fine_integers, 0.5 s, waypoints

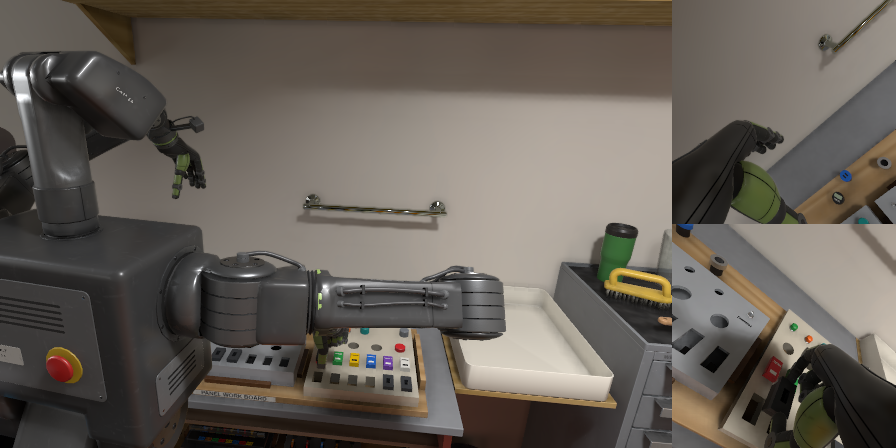R 396 -245 91, 0 0 -100, 99 12 0, 23, tips 17 21 107, 16 73 108, 6 45 62, -10 42 56, -22 42 51. L 529 148 427, 0 0 -100, -100 0 0, 96, tips 15 12 123, 21 -106 124, 4 -106 125, -13 -107 122, -28 -104 102. Base. Camera -393 -434 681, 93 20 -31, 22 -98 3
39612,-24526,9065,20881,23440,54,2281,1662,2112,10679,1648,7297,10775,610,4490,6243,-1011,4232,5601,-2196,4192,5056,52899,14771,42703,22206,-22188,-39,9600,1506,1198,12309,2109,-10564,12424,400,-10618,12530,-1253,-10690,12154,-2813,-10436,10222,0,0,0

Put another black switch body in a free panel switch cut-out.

39193,-11278,8984,20787,23541,49,764,1714,2799,10505,1760,6540,10596,611,4496,6241,-1058,4184,5662,-2159,4196,5039,52849,14831,42697,22207,-22191,-23,9600,1506,1198,12309,2109,-10564,12424,400,-10618,12530,-1253,-10690,12154,-2813,-10437,10222,1,0,0
